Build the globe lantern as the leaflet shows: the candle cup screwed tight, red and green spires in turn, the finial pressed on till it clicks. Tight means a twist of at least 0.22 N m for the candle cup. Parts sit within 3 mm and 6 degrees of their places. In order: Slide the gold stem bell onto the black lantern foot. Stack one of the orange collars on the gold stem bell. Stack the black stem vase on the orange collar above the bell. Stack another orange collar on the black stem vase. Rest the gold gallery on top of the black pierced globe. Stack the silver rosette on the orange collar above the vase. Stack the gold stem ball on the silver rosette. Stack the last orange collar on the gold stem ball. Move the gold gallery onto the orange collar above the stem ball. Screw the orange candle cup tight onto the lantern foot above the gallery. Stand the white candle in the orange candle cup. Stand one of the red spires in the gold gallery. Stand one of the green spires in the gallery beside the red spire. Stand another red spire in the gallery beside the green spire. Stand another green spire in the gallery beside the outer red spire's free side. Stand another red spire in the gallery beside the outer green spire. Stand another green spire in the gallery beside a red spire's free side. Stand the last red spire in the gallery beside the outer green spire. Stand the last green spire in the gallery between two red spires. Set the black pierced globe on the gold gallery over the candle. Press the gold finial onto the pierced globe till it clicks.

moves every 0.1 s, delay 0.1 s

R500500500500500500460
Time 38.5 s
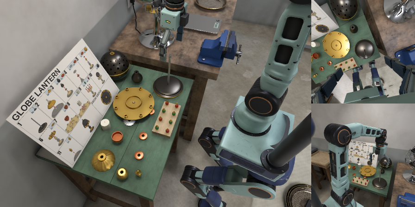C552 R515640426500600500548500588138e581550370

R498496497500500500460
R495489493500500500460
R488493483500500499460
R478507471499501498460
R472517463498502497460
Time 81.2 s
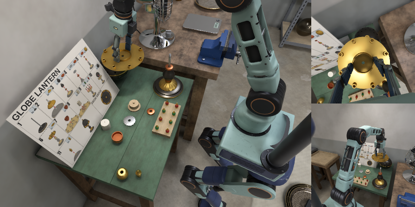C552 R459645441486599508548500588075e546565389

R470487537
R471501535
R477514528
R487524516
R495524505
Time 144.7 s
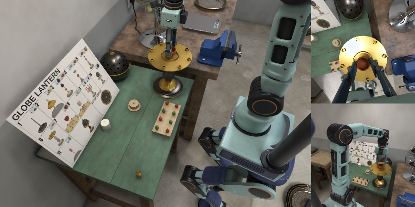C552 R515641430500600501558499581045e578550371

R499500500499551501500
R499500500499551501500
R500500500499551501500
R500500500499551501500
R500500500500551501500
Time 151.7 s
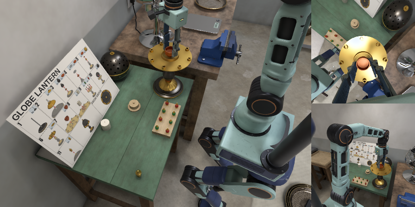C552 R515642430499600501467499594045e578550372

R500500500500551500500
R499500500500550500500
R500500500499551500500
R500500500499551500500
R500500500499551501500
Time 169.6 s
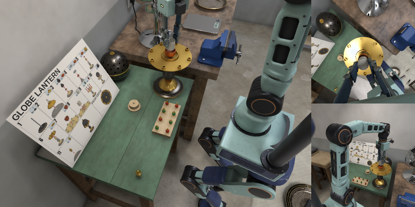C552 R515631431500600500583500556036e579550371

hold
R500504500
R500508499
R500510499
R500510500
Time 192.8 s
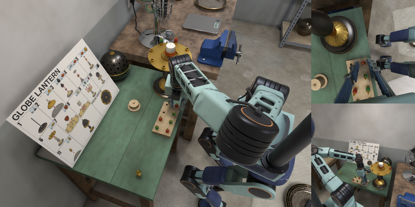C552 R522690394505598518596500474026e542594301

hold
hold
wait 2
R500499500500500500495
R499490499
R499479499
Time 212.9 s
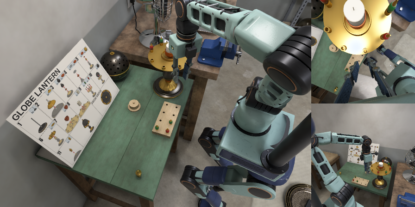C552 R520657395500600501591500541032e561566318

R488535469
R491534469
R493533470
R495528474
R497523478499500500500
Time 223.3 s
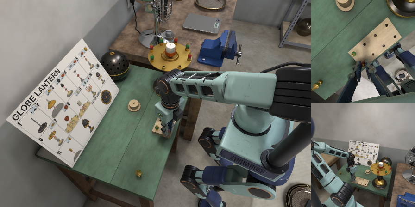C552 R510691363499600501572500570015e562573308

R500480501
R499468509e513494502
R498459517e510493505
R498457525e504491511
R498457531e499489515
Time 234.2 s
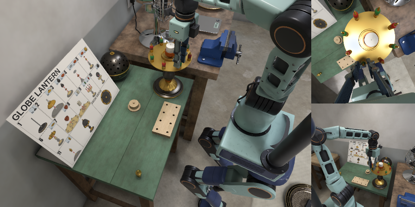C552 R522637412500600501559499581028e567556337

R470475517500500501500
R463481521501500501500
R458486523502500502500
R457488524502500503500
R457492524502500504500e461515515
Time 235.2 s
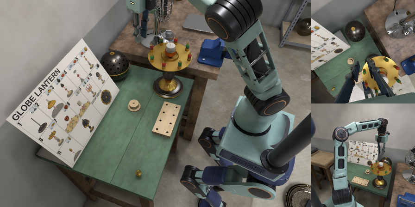C552 R480629436493600506559499581028e535568362

R461525522e471526518
R462528521502500503500e472527518
R463531521502500504500e476526518
R465530519502500504500
R468527518502500503500
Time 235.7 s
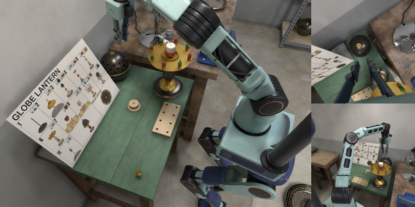C552 R460643448489599509559499581028e521583374

R473523515502500502500
R480519511
R486513507
R492507504
R497503502
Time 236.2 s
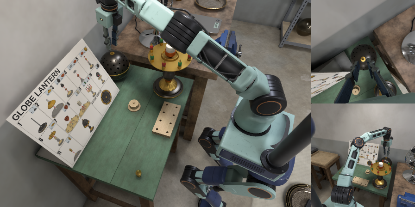C552 R448653455487599511559499581028e516592382

hold
hold
R500506500500500500503
R500512501500500500503
R500517500500500500496
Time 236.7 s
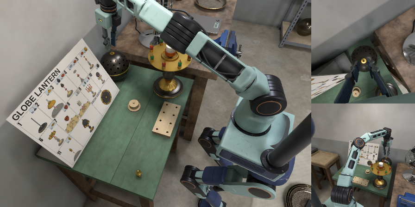C552 R448656455487598511559499581031e516592381

R500517500
R500513500
R500509500
R500505500
hold
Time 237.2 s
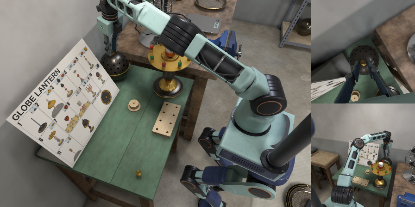C552 R448662455486598511559499581026e515593380

hold
hold
R500499500500500500474
hold
hold
hold
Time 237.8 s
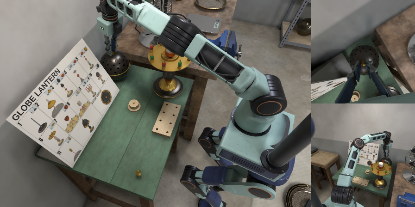C552 R448662455486598511559499581008e515593380

hold
R500490500
R500479499e502497502
R501465500e505495505
R502455500e508492509
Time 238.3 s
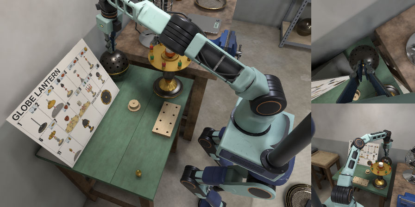C552 R448656455487599511559499581007e516592382

R506449499e510489509
R509448497
R513451495
R517451494
R522453492
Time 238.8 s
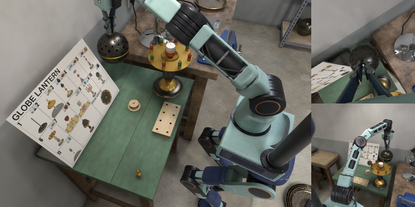C552 R453629453487598511559499581007e523584386

R525456491
R528458489
R532461489
R536463488e520478482
R537466487e521478479
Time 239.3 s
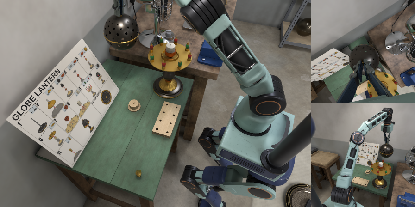C552 R470604447486598511559499581007e533572379

R540471485e526476477
R543476484e531475475
R546482483e536476473
R547487483e541477474
R546493483e548478478
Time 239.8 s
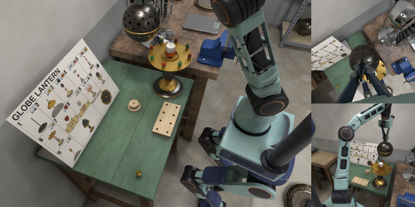C552 R494592438486598512559499581007e552558364

R545498484e559478487
R534501488e556483501
R522502492e548490513
R516504494498500499500e545494524
R515502494499500500500e547497530
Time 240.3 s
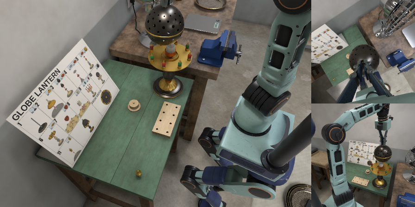C552 R511593432487599511559499581007e581550367

R515499495e541500526
R512499495
R506500497
hold
hold
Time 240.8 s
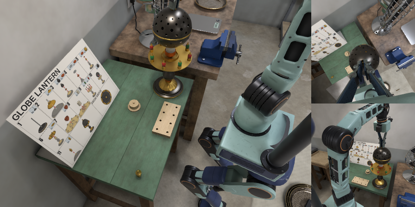C552 R516593430486598511559500581007e595550375

hold
R499504500
R498511500
R499520500
R500525500
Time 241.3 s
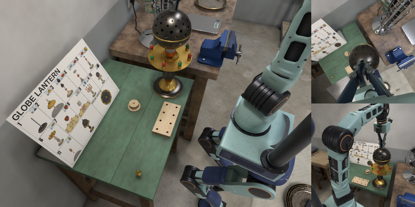C552 R515598430486598511559499580007e596550375

R500524499
R500520499499499500500
R501514500
R501510500
R500508500
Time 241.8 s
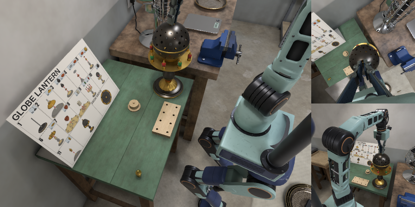C552 R515609430486599510559500581007e599550376

R500508500
R500505500
hold
hold
R500499500
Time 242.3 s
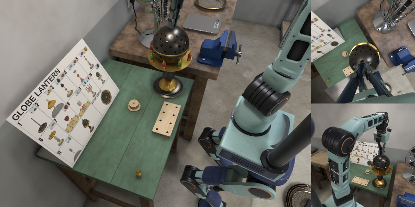C552 R515611430486599510559500581007e599550376

hold
hold
hold
R500500500500500500530
hold
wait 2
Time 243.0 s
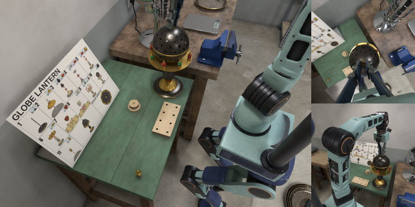C552 R515611430486599510559500581034e598550376

hold
hold
R500497500
R500488499
R495481495
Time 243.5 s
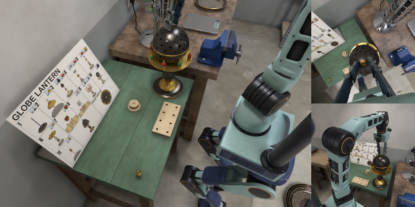C552 R515609430486599510559500581037e598550376

R482482485
R470489475500499500500
R463497470500498499500
R461502468499498499500
R461506466499499499500
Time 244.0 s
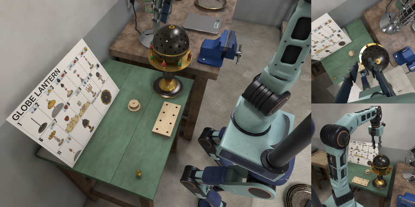C552 R499604417487599509557500582037e583549367

R464508464499499499500
R469512462499498499500
R473516460499498499500e483504483
R479520457499498499500e490503485
R485523457499498499500e496502489
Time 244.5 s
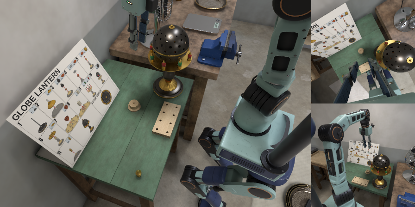C552 R482612396490599507554499584037e570552357

R490526457499498499500e500501491
R494528457499498499500e502500492
R498529458498498499500
R500530459498498499500
R502530459499498499500
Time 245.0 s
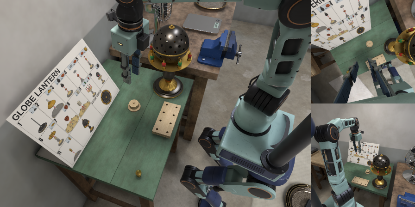C552 R479628372492600505551500586037e571552352

R503531458499498498500
R503530459498498498500
R503531459498498499500
R504531459499498499500
R504531458499498498500
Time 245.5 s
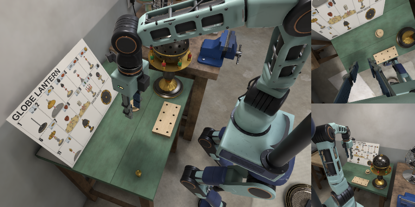C552 R480645349495600503548500588037e569553346

R503531459499498498500e492507478
R503531460499498499500e492508477
R503532460499498499500e492509478
R502534463498498499500e490511479
R502538468
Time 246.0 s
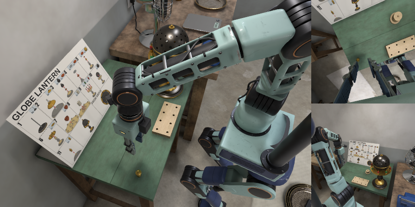C552 R481665325498600502544499590037e563559333

R502539476499499499500
R501535487
R500530494499499500500
R500521498
R500512500
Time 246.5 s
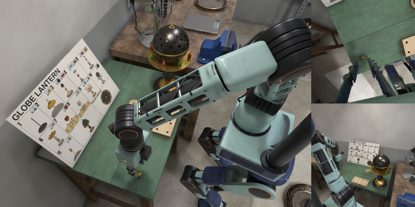C552 R482682320499600501543499590037e557565325

R500505500
hold
hold
R500507501
R500515501
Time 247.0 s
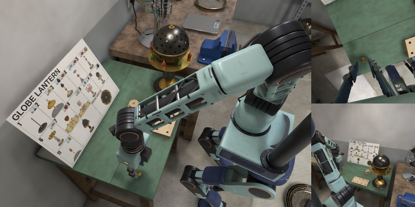C552 R482685320499600501543500590037e556565325

R500520500
R500521500
R500517500
R500511500
R500506500
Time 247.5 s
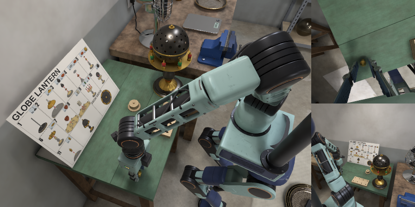C552 R482693320499600501543500590037e552569322

hold
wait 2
R500499500500500500475
hold
R500500500
hold
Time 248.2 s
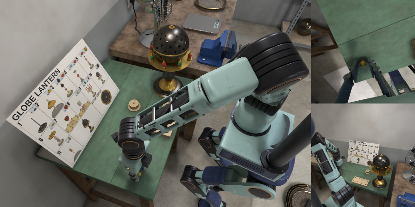C552 R481693320499600501543500590021e552569322

hold
hold
Re503504491
Re506508481
Re508511476
